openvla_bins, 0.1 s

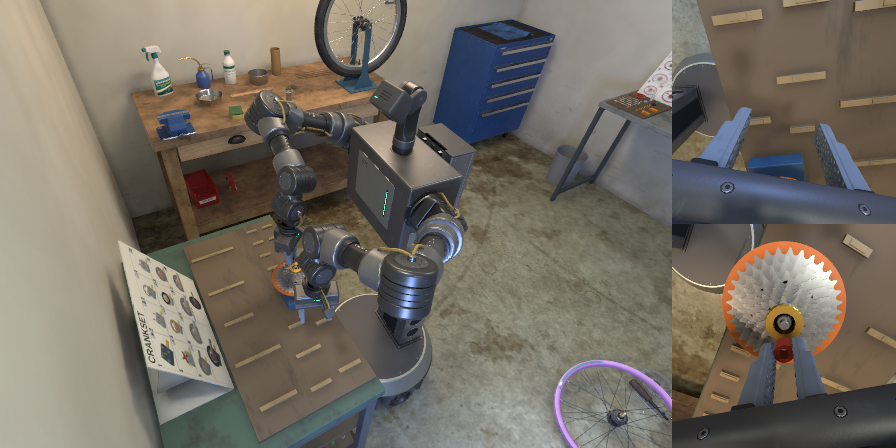R -138 104 1193, -5 73 68, -35 63 -70, 18. L -54 250 1052, -4 73 68, -98 8 -15, 63. Base. Camera 1905, 4 -73 -68

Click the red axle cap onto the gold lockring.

130 130 129 128 128 128 18 128 128 128 128 128 128 146 128 128 128
